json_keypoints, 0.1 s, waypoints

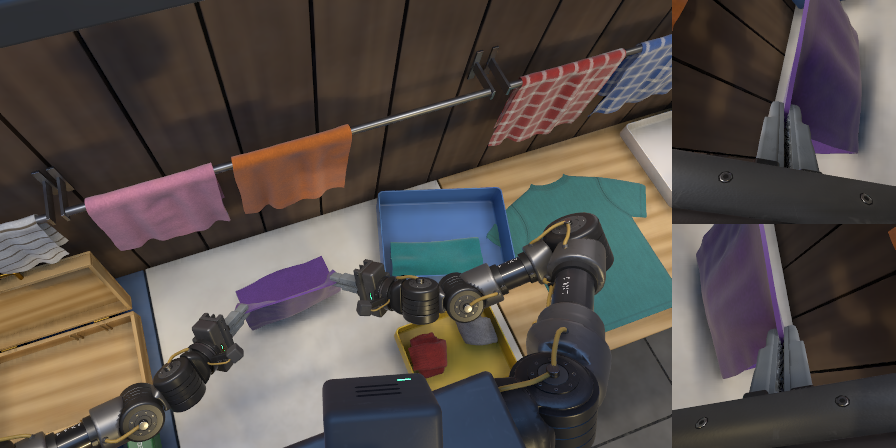R 434 -99 232, 61 61 -51, 64 0 77, 3. L 433 116 232, 59 -64 -48, -64 -1 -77, 3. Camera 110 24 1284, 39 -14 -91, -33 -94 0
{"right": {"points": [360.9, -172.1, 293.0, 426.4, -98.9, 223.1, 441.2, -98.8, 240.9]}, "left": {"points": [361.9, 193.2, 289.8, 425.7, 115.8, 222.9, 440.3, 116.2, 240.5]}}

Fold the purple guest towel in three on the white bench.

{"right": {"points": [328.0, -157.8, 272.4, 367.0, -101.5, 173.3, 384.6, -100.8, 182.7]}, "left": {"points": [327.9, 179.9, 265.4, 365.9, 112.0, 173.5, 384.1, 112.0, 183.4]}}
